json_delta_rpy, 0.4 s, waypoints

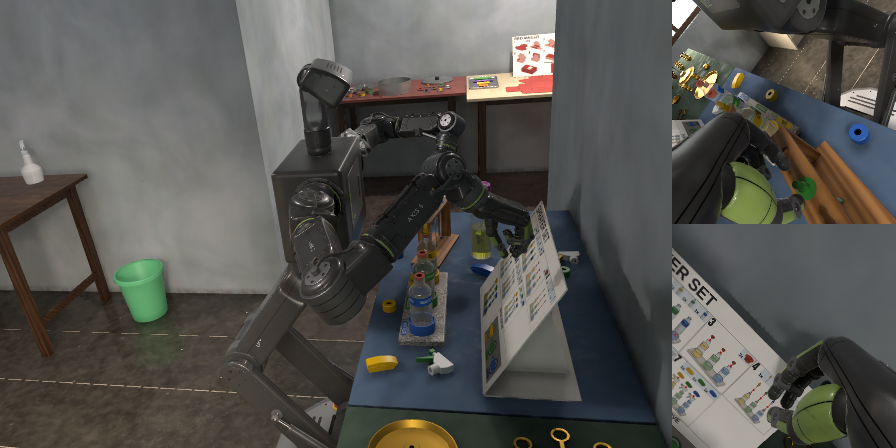R 449 -288 1113, 10 3 -99, 97 21 11, 4, tips 15 37 125, 24 56 125, 6 56 125, -10 40 66, -21 40 60. L 279 306 989, 1 1 -100, 44 90 1, 15, tips 15 -26 124, 15 -68 126, 7 -44 75, -10 -40 66, -21 -39 59. Base. Camera 358 -1289 1642, -22 89 -41, 98 19 -11

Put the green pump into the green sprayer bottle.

{"right": {"thumb": {"thumb_x": -0.1, "thumb_y": 0.2, "thumb_z": 0.0}, "index": {"index_x": 0.0, "index_y": -0.2, "index_z": -0.1}, "middle": {"middle_x": 0.3, "middle_y": -0.4, "middle_z": 0.6}, "ring": {"ring_x": 0.0, "ring_y": 0.0, "ring_z": -0.5}, "little": {"little_x": 0.2, "little_y": 0.0, "little_z": 0.0}}, "left": {"position": {"x": 0.2, "y": -0.9, "z": -21.0}, "rotation": {"roll": 0.0, "pitch": -0.1, "yaw": 0.0}, "thumb": {"thumb_x": 0.0, "thumb_y": -0.1, "thumb_z": 0.0}, "index": {"index_x": 0.3, "index_y": -0.5, "index_z": 0.0}, "middle": {"middle_x": 0.0, "middle_y": -0.1, "middle_z": 0.2}, "ring": {"ring_x": -0.1, "ring_y": 0.1, "ring_z": -0.3}, "little": {"little_x": -0.3, "little_y": 0.0, "little_z": -0.6}}}
